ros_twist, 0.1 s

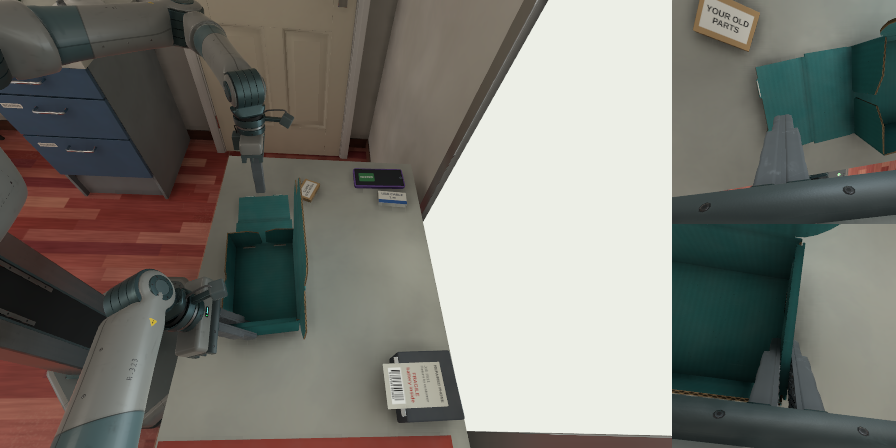R 536 -111 28, 46 5 -89, 11 -99 0, 9. L 523 252 76, 2 -21 -98, 10 -97 21, 0. Base. Camera 667 -285 713, 7 55 -83, 100 -2 8

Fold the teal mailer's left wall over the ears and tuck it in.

right_twist: {linear: {x: 0.000, y: 0.000, z: 0.000}, angular: {x: 0.00, y: 0.00, z: 0.00}}
right_gripper: {position: 0.007}
left_twist: {linear: {x: 0.000, y: 0.000, z: 0.000}, angular: {x: 0.00, y: 0.00, z: 0.00}}
left_gripper: {position: 0.000}
cmd_vel: {linear: {x: 0.000, y: 0.000}, angular: {z: 0.00}}
